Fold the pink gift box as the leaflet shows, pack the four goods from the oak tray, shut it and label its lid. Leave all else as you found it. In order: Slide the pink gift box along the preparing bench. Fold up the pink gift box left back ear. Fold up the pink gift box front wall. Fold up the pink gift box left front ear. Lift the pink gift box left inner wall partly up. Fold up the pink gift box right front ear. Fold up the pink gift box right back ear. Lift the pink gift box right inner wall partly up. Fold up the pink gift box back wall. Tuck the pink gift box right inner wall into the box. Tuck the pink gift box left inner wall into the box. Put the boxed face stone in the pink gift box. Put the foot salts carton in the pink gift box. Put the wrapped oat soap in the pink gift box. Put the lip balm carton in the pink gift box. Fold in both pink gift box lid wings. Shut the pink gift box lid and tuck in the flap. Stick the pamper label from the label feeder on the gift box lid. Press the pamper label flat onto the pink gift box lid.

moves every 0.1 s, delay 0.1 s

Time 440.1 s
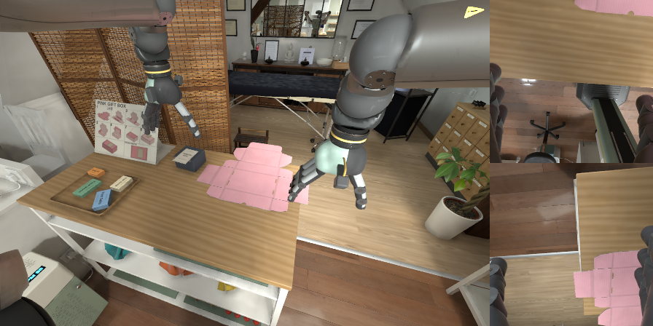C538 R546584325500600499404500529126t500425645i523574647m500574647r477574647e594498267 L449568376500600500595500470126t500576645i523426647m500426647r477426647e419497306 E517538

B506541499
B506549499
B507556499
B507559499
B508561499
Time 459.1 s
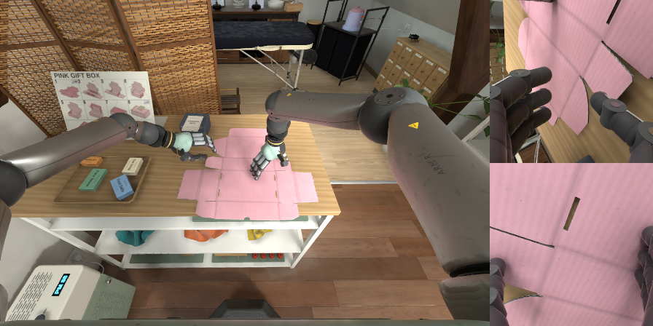C549 R526655377499600500408499460126t500424645i523574646m500574646r477574646e566552321 L463639387574562526441578479036t500526644i523473647m500473647r477473647e385572298 E500549

Rr500500501 L489525499t500504501
L502521500t500506501
L511510500
Ri500492503 L515498500
L516489499
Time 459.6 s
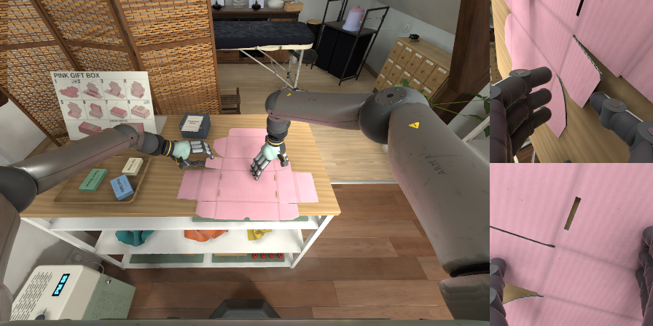C549 R526655377499600500408499460126t500425645i523575646m500574646r477574647e566552320 L461649387574562527442579479038t500529645i523473647m500473647r477473647e387577297 E500549

L517485499
L518481499
L521479499
L525482499
Rt500508503 L529489499
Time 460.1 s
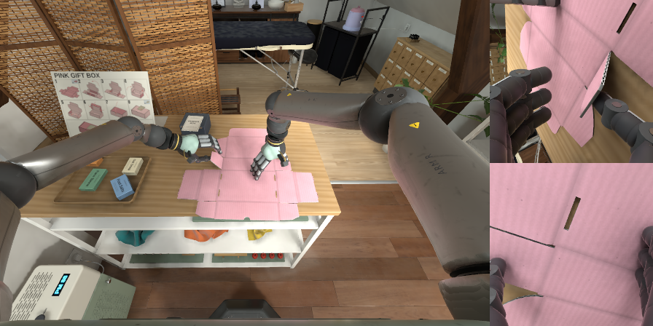C549 R526655377499600500408499460126t500424645i523574646m500574646r477574647e566552320 L471640386574562527442579479040t500530645i523473647m500473647r477473647e387575299 E500549

Ri500492503 L531496499e513500511
L532502499
Ri500492504m500497502 L530510499
L527516499
L521521499
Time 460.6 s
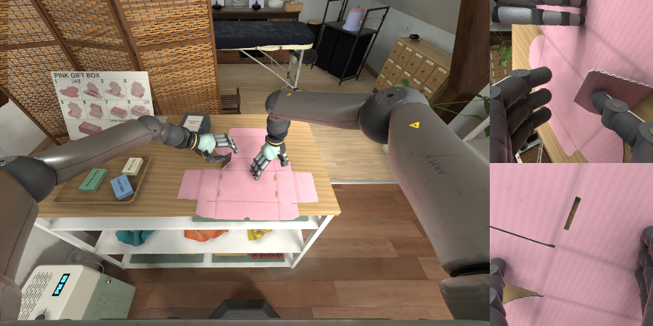C549 R526654377499600500408499460126t500425645i523574647m500574647r477574647e566552320 L487641386574562527442579479040t500530645i523473647m500473647r477473647e393576303 E500549

L514519499
Rm500497501 L502495500
Ri500491503 L492469499
L485457493500498500500
L485462482500495500500e472483485
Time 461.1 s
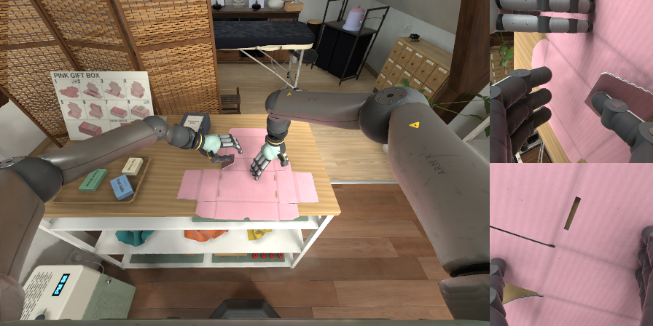C549 R526654377498600500408498460126t500424645i523574647m500574647r477574647e566551320 L488635384574562528442579478039t500529645i523473647m500473647r477473647e392575303 E500549

Ri500492502 L492478465500490500500
Rm500498500 L501495450500486500500
Rt500507504 L505504442500484500500
L506504443500484500500
Rt500508504 L507504441500484500500e483506477
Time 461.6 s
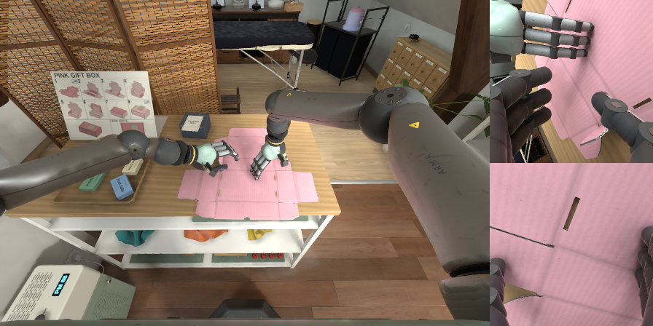C549 R526654377498600500408499460126t500424645i523573647m500573647r477574647e566552321 L487630363566562543448579467039t500529645i523473647m500473647r477473647e379575290 E500549

L506504442500484500500
Rt500508503 L506504443500485500500
Rm500499501 L506506444500486500500
L505514450500488500500
Ri500493503m500499501 L504522457500492500500e500529479
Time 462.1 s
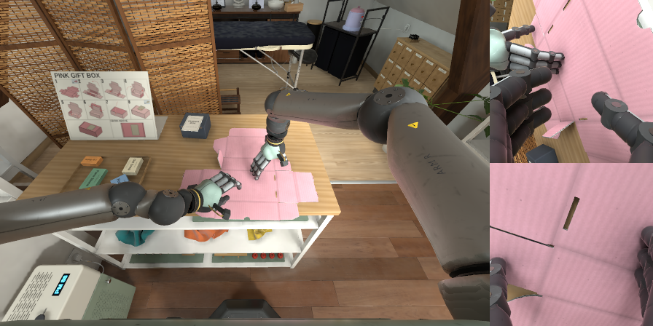C549 R526654377499600500408499460126t500424645i523574646m500573647r477574647e566552321 L489633332551562560460579453039t500529645i523473647m500473647r477473647e373581280 E500549

Rt500508502r500501499 L502531466500496500500e501531475
Rm500499500 L499537474e503531473
L498527486e503520483
hold
Rm500499501 L501501501
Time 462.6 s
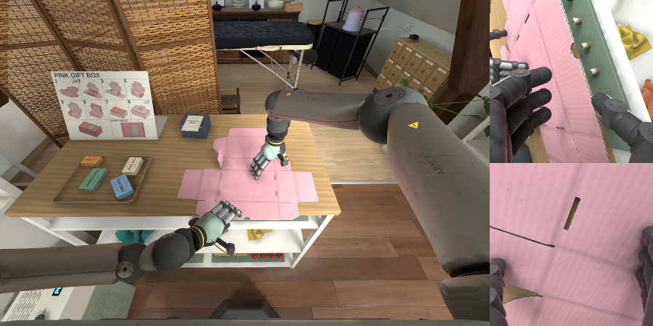C549 R526654378499600500408499460126t500424645i523574647m500574646r477574646e566552321 L489647319548562562463578451039t500529645i523473647m500473647r477473647e374596269 E500549

Rr500500501
hold
hold
L500514501
L500526502
Rt500507503 L501520501
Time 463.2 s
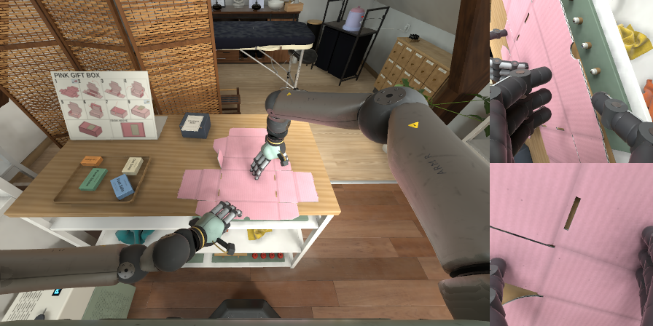C549 R526654377499600500408499460126t500425645i523574647m500574647r477575647e566552321 L488652319548562562463579451039t500529645i523473647m500473647r477473647e375598268 E500549

L501507501
Rr500499500
hold
Rm500499500 L500500501
L501500509
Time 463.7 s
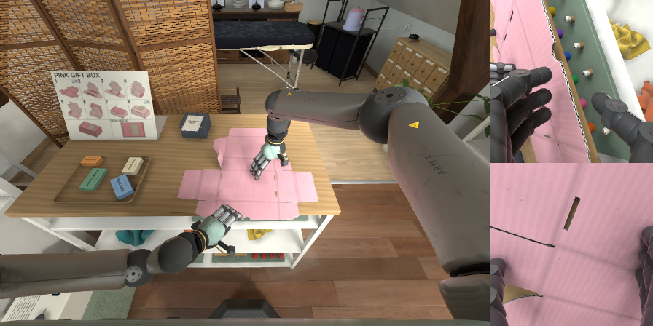C549 R526654377498600500408499460126t500424645i523574647m500574647r477574647e566552321 L489655320548562562463579451039t500529645i523473647m500473647r477473647e375599267 E500549

L502499518
L502496517
L501491511
L501486506
L501480506
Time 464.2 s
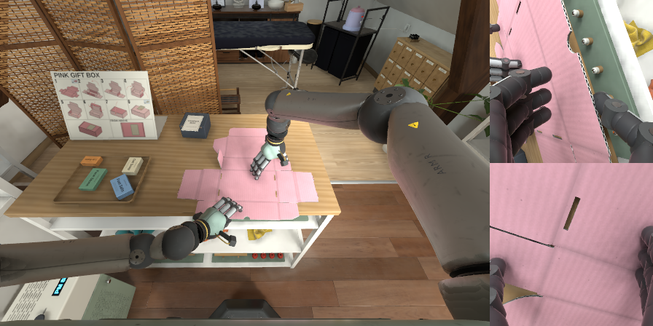C549 R526654377499600500408499460126t500424645i523574647m500574646r477574647e566551321 L489653326548562562463579451040t500530645i523473647m500473647r477473647e376597271 E500549

Rt500508504 L501478508e498485512
L501477511
L501477516t500495500
L501478520t500494499
L499480526t500493499
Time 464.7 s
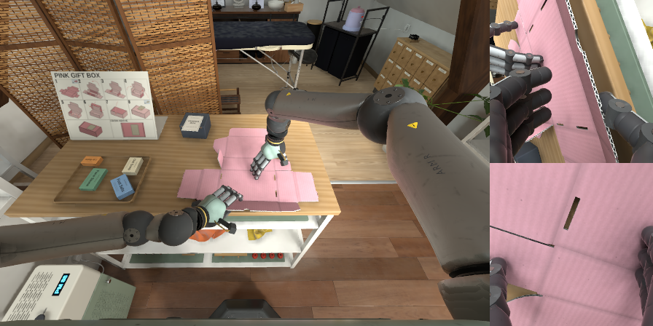C549 R526654378499600499408498460126t500425646i523574647m500574647r477574647e566552321 L490641332548562562463579451044t500534646i523473647m500473647r477473647e375589278 E500549

L498485531t500492499
Rt500507502 L496491535t500491499
L496497537t500491499
L496505536
Rm500500501 L496512533501500501500t500492498e507501509
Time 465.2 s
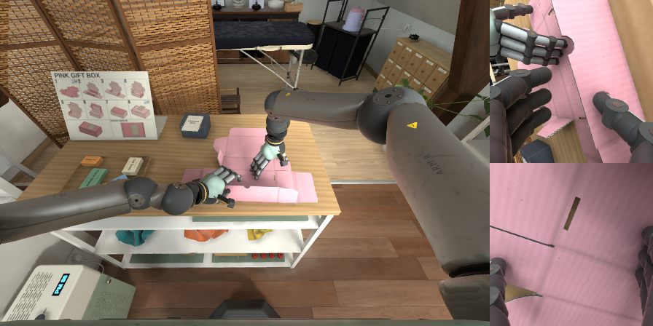C549 R526654378499600500408499461126t500425645i523574647m500574646r477574647e566552321 L488637347548562562463579450040t500530645i523473647m500473647r477473647e377586283 E500549

L497519527e507505506
L499522520t500497499e507509503
L500524515t500502501e507510502
Ri500493502m500499500 L501523513t500507503
Ri500494502 L503519509t500514506
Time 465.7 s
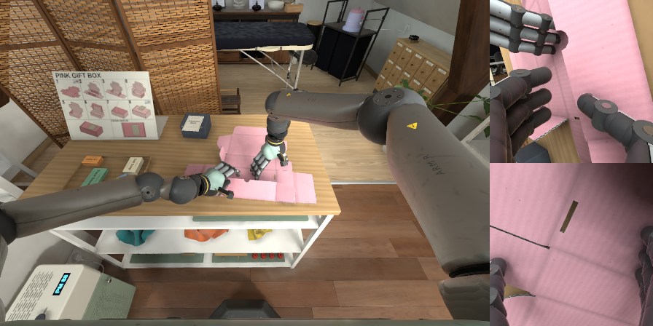C549 R526654378498600500408499461126t500425645i523572647m500574647r477574647e566552322 L487646358548562562462579451021t500511637i523473647m500473647r477473647e381588286 E500549

L503512504t500521509
Ri500495502 L503496496t500527511
Rt500506502 L502481485t500532511
Ri500495502m500499500 L501477472t500532508
Ri500495502 L497479465t500524503
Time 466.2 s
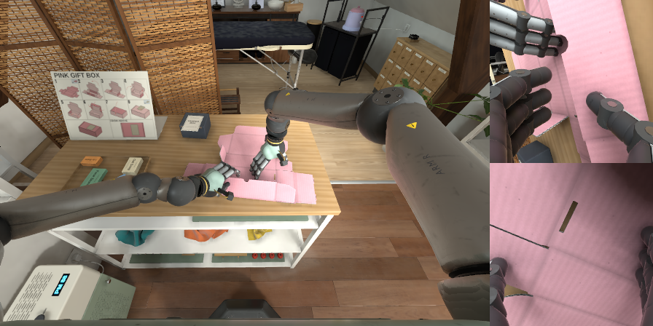C549 R526654377499600500408499460126t500426645i523573647m500575647r477574646e565552321 L487641353548562563462579451039t500529646i523473647m500473647r477473647e379587284 E500549

Rt500505502 L494489459
Ri500495502 L492499459t500494499e484496478
Rt500504502 L495503474t500486498
L499502491t500485498
Ri500496502
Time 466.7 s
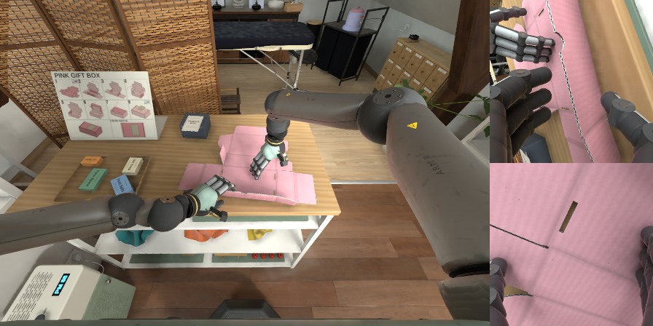C549 R526654378499600500408499461126t500425645i523573647m500574646r477574646e566552321 L484637336548562563462579451046t500537646i523473647m500473647r477473647e372584276 E500549

hold
Rt500504502m500498501
Rr500498501
Rr500498500 L493501502499505501500t500502500i500496500m500496500r500496500
Rt500503501i500497501 L479504506498514502500t500506500i500493500m500493500r500493500
L469506508497521503500t500510500i500490500m500490500r500490500
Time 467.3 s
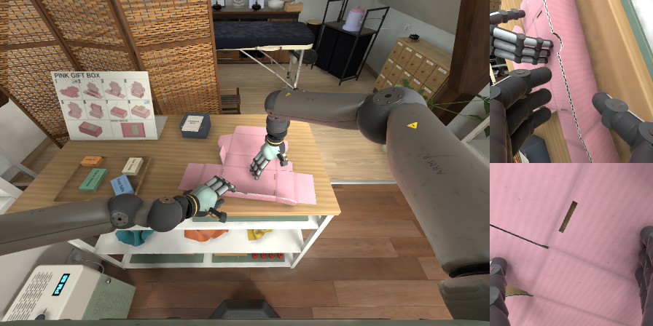C549 R526654377499600500408499461126t500425646i523573647m500574647r477574647e566552321 L483638336549562561460578452041t500530645i523472647m500472647r477472647e371583275 E500549

L466506508497523503500t500512500i500489500m500489500r500489500
Ri500498501r500499501 L470508513497521503500t500512500i500488500m500488500r500488500
Rt500503501 L478512521497517502500t500510500i500490500m500490500r500490500
Rr500500501 L487511524498512502500
L495506520
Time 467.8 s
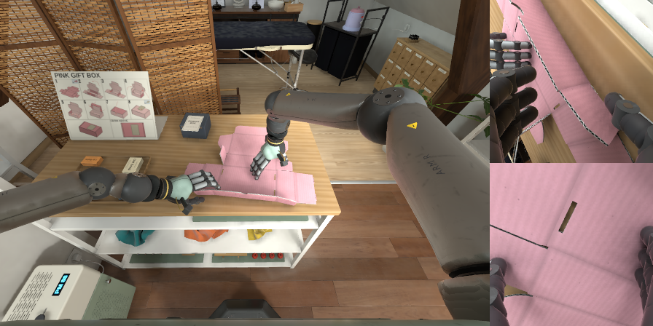C549 R526654377499600500408499460126t500425645i523573647m500574647r477574646e566552321 L468643343564567537441574467070t500544645i523457647m500457647r477457647e365573270 E500549

Ri500498501 L501500518499505500500
L504497520500510500500
Rt500502501 L510494524500515500500
Ri500499500 L517493524500517500500t500501499e524497538
L524493520500517501500
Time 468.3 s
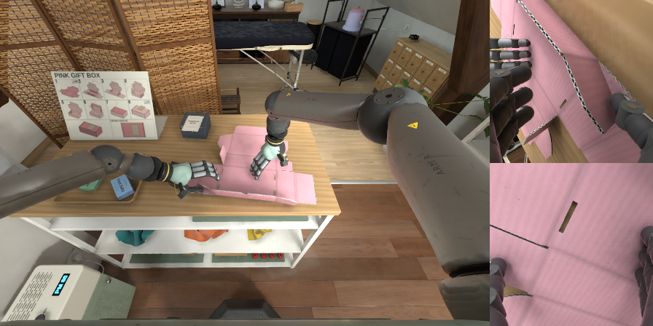C549 R526654377499600500408499460126t500425645i523573647m500574647r477574647e566552321 L468643354569568524436573477076t500548645i523454647m500454647r477454647e371575280 E500549

Ri500499501 L528495513500517501500
L531496505500518500500
Ri500499501 L532498497500518500500t500499500
L531501489500517500500t500498500
Rr500499500 L527503483500516500500
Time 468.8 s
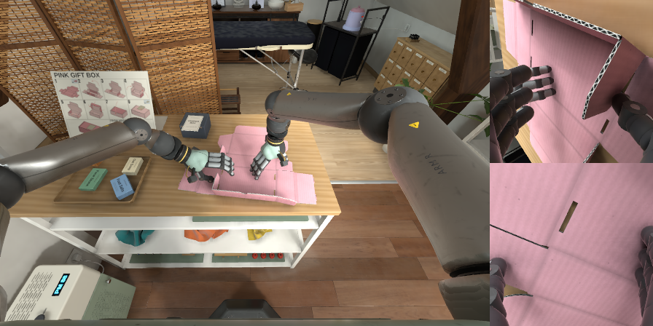C549 R526654377499600500408499460126t500425645i523573647m500574647r477574647e566551320 L482641358573568500432573500078t500550644i523454647m500454647r477454647e386572298 E500549

L521504478500516500500
L515505476500515500500t500498501
Rt500502501i500500501 L510505480500511500500t500497501
Ri500500501 L505502490
Ri500499500
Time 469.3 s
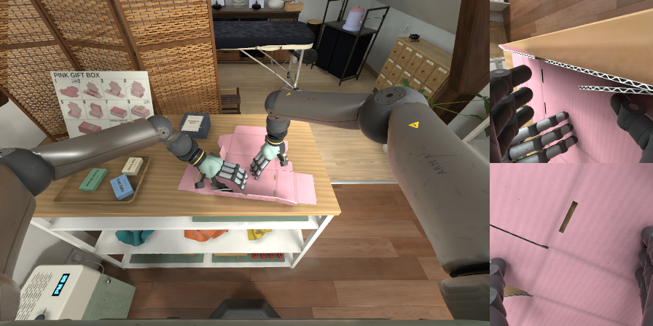C549 R526654377499600500408499460126t500425645i523574647m500574647r477574647e566551320 L492643347570568481434573518077t500548645i523454647m500454647r477454647e394572305 E500549

Rt500501501i500500499m500498501
hold
L495497508500495500500t500498500i500503500m500503500r500503500
L485493522500485500500t500495500i500507500m500507500r500507500
L474486527500478500500t500492500i500510500m500510500r500510500
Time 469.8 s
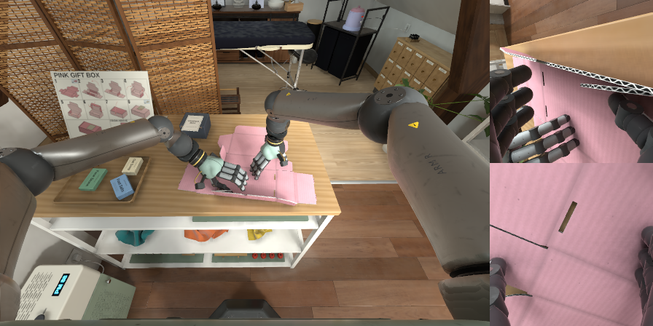C549 R526654377499600500408499460126t500425645i523574646m500574647r477574647e566551320 L491642349571568484433573515073t500546645i523455647m500455647r477455647e391572303 E500549

L464480519500475500500t500489500i500511500m500511500r500511500e465494472
Ri500500501 L464471507500478500500t500489500i500512500m500512500r500512500
Rm500497500 L469460496500483500500t500493500i500501500m500501500r500501500
L470466498500491499500t500491498i500505499m500505499r500505499
Rt500501500 L460485513500498497500t500498500i500502500m500502500r500502500
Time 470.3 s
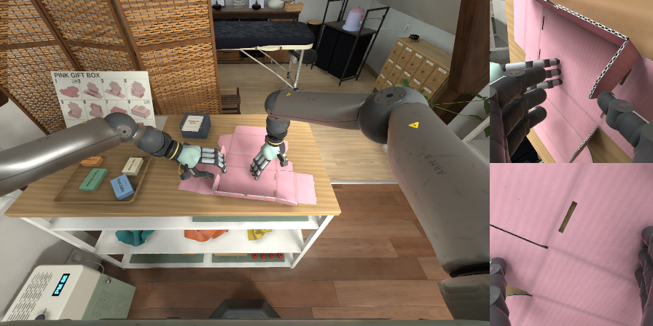C549 R526654377499600500408499460126t500425645i523574647m500574647r477574647e566552321 L475629356572568510432573491049t500535645i523468647m500468647r477468647e377568290 E500549

Rm500498501r500501500 L452503526500502495500t500497500i500505500m500505500r500505500
Rr500501500 L450510531500503495500t500489497i500505499m500505499r500505499
Rr500499500 L453518528501503496500t500499500i500501500m500501500r500501500
Rm500498501r500499500 L460529519501502497500t500495499i500503500m500503500r500503500
L466538512t500503501i500500501m500500501r500500501
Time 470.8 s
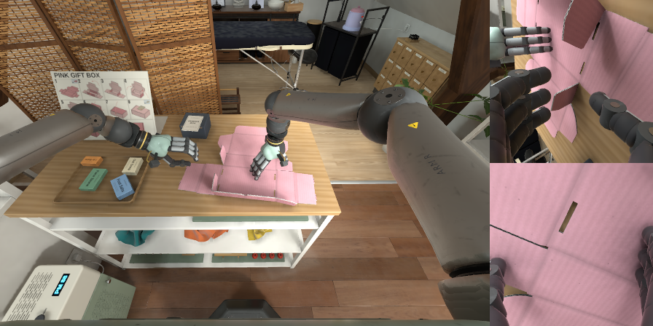C549 R526655377499600500408499460126t500424645i523574647m500574646r477574646e566552320 L448631369578562510438578492037t500527644i523472646m500472646r477472646e376567289 E500549

Ri500499500 L471543506
L481537503
L491526501
Rm500499501 L499515500
Rr500500501
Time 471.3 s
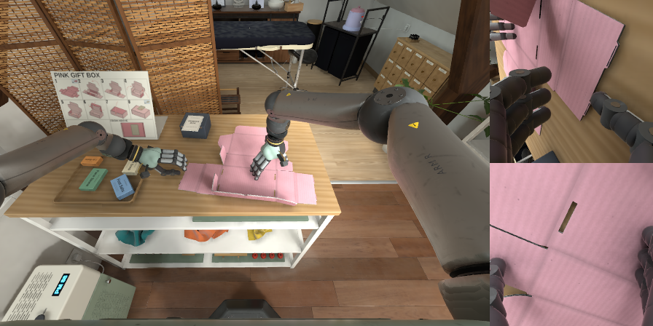C549 R526655377499600500408499460126t500424645i523574646m500574646r477574646e566552320 L437649371578561509439579493039t500529645i523472647m500472647r477472647e380572292 E500549

hold
hold
Lt500502501
L502500499
L508500499
Rr500499500 L514500499t500502501
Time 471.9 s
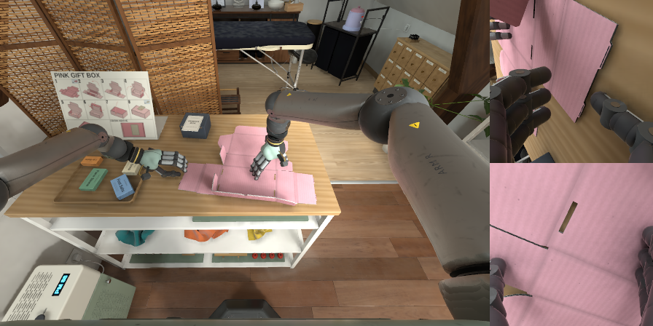C549 R526655377498600500408499460126t500424645i523574646m500574647r477574647e567552321 L437650372578562510439579493039t500528645i523472647m500472647r477472647e380573292 E500549

Ri500498501 L514500499t500503501e501499502
L511500499
Rm500499501r500499500 L508495498
L508489498
Rt500502501 L508482499t500499500
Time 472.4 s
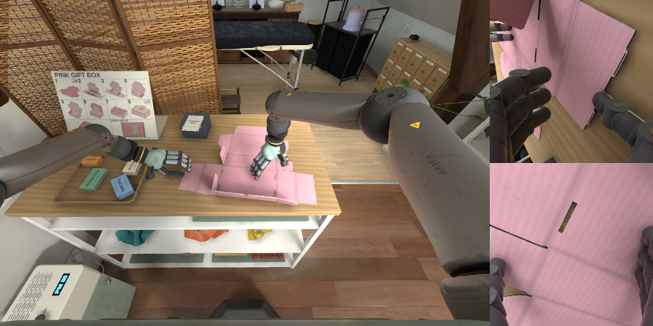C549 R526654377498600500408499460126t500424645i523574646m500574647r477574647e567552321 L442649371578562510438578493042t500532646i523472647m500472647r477472647e380572292 E500549

L509476499
L513470498t500494499
L517465498t500493499
L523462497t500492499
L529461497t500493499
